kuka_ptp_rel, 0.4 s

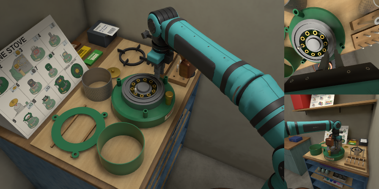R joints 50 -2 96 1 85 155, 439 -442 159, 1 1 -100, -41 -91 -1, 17. Camera 366 248 827, 13 -64 -75, -98 -20 0

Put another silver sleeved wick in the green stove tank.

PTP_REL {A1 8.91, A2 2.41, A3 1.14, A4 0.01, A5 -3.54, A6 -8.92}
